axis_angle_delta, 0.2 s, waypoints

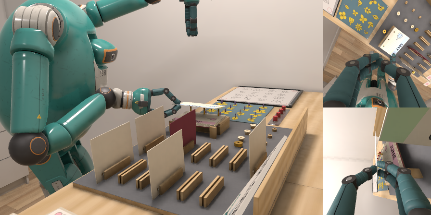R 393 -129 107, 98 7 -16, -15 -20 -97, 0, tips 0 -7 144, 12 7 146, -12 6 146. L 468 -18 336, 0 0 -100, -1 -100 0, 0, tips 0 5 145, 12 -3 146, -12 -3 146. Base. Camera 312 -1148 375, 3 96 -26, 100 -4 -5

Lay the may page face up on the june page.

right position: 0.0 0.0 -0.5; rotation: -0.91 0.42 0.00 0.2; gripper: 0.0; thumb: 0.0 1.1 -0.5; index: 0.0 -0.8 -0.4; middle: 0.0 -1.0 -0.5
left position: 0.0 0.0 0.0; thumb: 0.0 -0.1 -0.1; index: 0.0 0.1 0.0; middle: 0.0 0.1 0.0
